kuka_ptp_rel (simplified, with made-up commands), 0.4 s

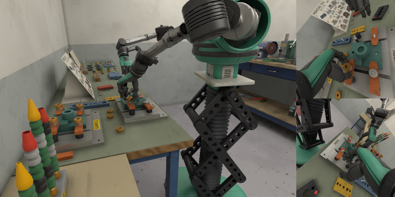R joints 87 54 -97 90 125 -72 -84, 441 -180 130, -1 1 -100, -35 94 1, 37, tips 15 21 124, 23 73 126, 6 73 125, -10 40 66, -22 39 60. L joints 97 50 -115 119 52 -41 49, 436 78 100, 0 1 -100, -79 61 0, 33, tips 15 -22 125, 24 -71 126, 6 -70 125, -10 -40 66, -22 -38 59. Torso joints 346. Base. Camera 389 890 381, -5 -94 -33, -100 5 -1

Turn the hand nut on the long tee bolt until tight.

R: PTP_REL {A1 0.03, A2 0.02, A3 0.01, A4 0.05, A5 -0.01, A6 -0.01, A7 0.04}
R: GRIP(37.6)
L: PTP_REL {A1 -6.40, A2 -10.43, A3 6.74, A4 0.67, A5 -9.34, A6 -34.75, A7 45.92}
L: GRIP(33.2)
